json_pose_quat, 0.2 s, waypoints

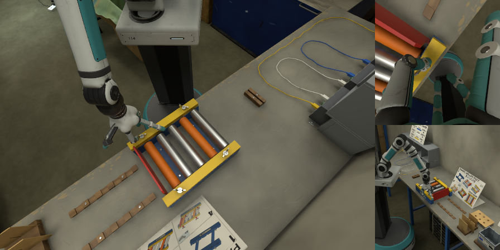R 501 -20 109, 0 1 -100, -93 -38 -1, 46, tips 0 -34 148, 113 -37 129, 18 24 147, -17 24 147, -111 -36 131. Camera 759 255 721, -43 -10 -90, -9 99 -7
{"arm": {"position": [0.501, -0.020, 0.109], "rotation": [0.003, -0.830, 0.558, 0.000], "gripper": 0.046, "thumb": [0.000, -0.034, 0.148], "index": [0.113, -0.037, 0.129], "middle": [0.018, 0.024, 0.147], "ring": [-0.017, 0.024, 0.147], "little": [-0.111, -0.036, 0.131]}}

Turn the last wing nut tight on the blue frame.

{"arm": {"position": [0.481, -0.017, 0.109], "rotation": [0.002, -0.829, 0.559, -0.001], "gripper": 0.045, "thumb": [0.000, -0.033, 0.148], "index": [0.112, -0.037, 0.129], "little": [-0.113, -0.037, 0.129]}}
